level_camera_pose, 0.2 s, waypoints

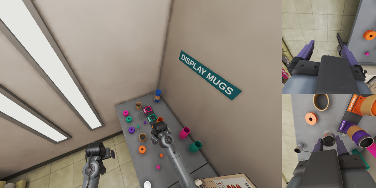R 111 803 262, 0 100 0, 64 0 77, 45. L -231 789 142, 0 100 0, 97 0 25, 94. Base. Head -15 48. Camera 1798, 0 75 67, 100 0 0
R528701315500600500564500577045 L442697285500600500597500525094 B500500500 E500500

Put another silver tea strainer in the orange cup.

R532694327500600500564500577041 L442697286
